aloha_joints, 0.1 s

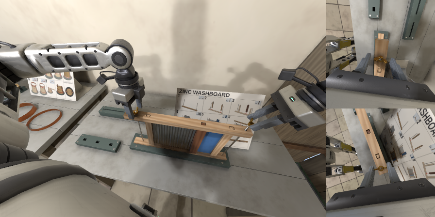R joints 101 54 -99 103 -63 69 -49, 436 -147 304, -3 48 -88, 100 7 0, 35. L joints 99 68 -95 127 95 -91 153, 345 255 276, 0 0 -100, 100 7 0, 55. Torso joints 467. Base. Head 24 45. Camera 115 33 583, 65 29 -70, 41 -91 0
[1.725, 1.189, -1.653, 2.216, 1.653, -1.582, 2.669, 0.50, 1.757, 0.937, -1.725, 1.801, -1.091, 1.198, -0.858, 0.32, 0.467, 0.000, 0.000, 0.000, 0.419, 0.779]

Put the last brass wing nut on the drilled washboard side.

[1.725, 1.189, -1.653, 2.216, 1.653, -1.582, 2.669, 0.50, 1.745, 0.938, -1.729, 1.804, -1.099, 1.187, -0.860, 0.00, 0.467, 0.000, 0.000, 0.000, 0.418, 0.779]
